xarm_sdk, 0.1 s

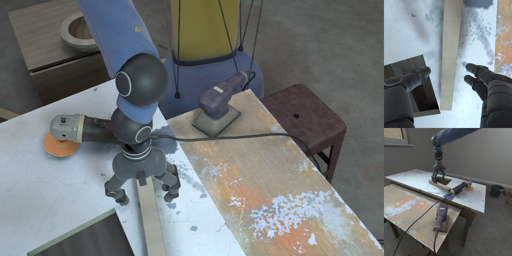R 971 -424 163, -2 1 -100, 0 100 1, 79, tips 0 -51 176, 15 50 178, -15 50 179. Camera 1474 -424 997, -62 14 -77, 22 98 0
arm.set_servo_cartesian([970.6, -424.4, 163.4, 179.5, -1.0, 179.9])
arm.set_gripper_position(442)
arm.move_thumb(0.0, -51.3, 176.1)
arm.move_index(15.2, 50.2, 178.2)
arm.move_middle(-15.2, 50.4, 178.6)

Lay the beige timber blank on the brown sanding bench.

arm.set_servo_cartesian([971.5, -424.1, 150.1, 179.4, -0.8, 180.1])
arm.move_thumb(0.0, -51.5, 176.1)
arm.move_middle(-15.2, 50.8, 178.6)
